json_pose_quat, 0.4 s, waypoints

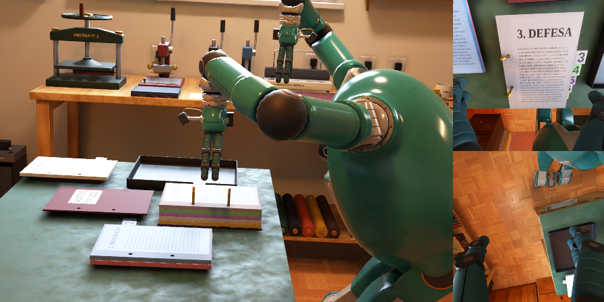R 309 -226 280, 0 0 -100, 0 100 0, 126, tips 0 -75 146, 12 74 147, -12 74 147. L 393 297 122, -3 1 -100, 14 -99 -1, 126, tips 0 98 129, 12 -97 132, -12 -97 132. Base. Camera 69 1699 538, 20 -95 -25, -97 -22 5
{"right": {"position": [0.309, -0.226, 0.280], "rotation": [0.001, -0.001, 1.000, 0.001], "gripper": 0.126, "thumb": [0.000, -0.075, 0.146], "index": [0.012, 0.074, 0.147], "middle": [-0.012, 0.074, 0.147]}, "left": {"position": [0.393, 0.297, 0.122], "rotation": [0.005, -0.997, -0.069, 0.016], "gripper": 0.126, "thumb": [0.000, 0.098, 0.129], "index": [0.012, -0.097, 0.132], "middle": [-0.012, -0.097, 0.132]}, "base": [0.000, 0.000, 0.000]}

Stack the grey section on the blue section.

{"left": {"position": [0.386, 0.273, 0.107], "rotation": [0.001, -0.998, -0.067, 0.020]}}
